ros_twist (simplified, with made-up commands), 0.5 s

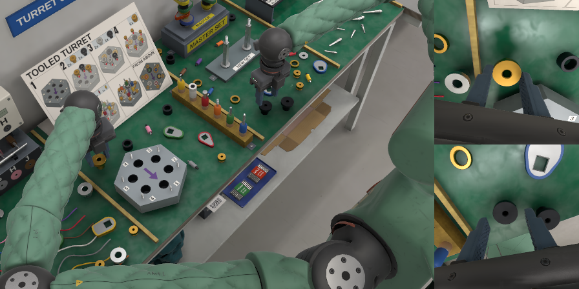R 593 -135 68, 0 0 -100, -8 -100 0, 50. L 743 359 62, 0 0 -100, -9 -100 0, 38. Base. Camera -23 643 1198, 42 -40 -82, -67 -74 2

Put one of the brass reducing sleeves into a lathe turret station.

right_twist: {linear: {x: 0.000, y: -0.001, z: 0.000}, angular: {x: 0.00, y: 0.00, z: 0.00}}
right_gripper: {position: 0.050}
left_twist: {linear: {x: -0.097, y: -0.114, z: 0.131}, angular: {x: 0.00, y: -0.01, z: -0.05}}
left_gripper: {position: 0.028}
cmd_vel: {linear: {x: 0.000, y: 0.000}, angular: {z: 0.000}}
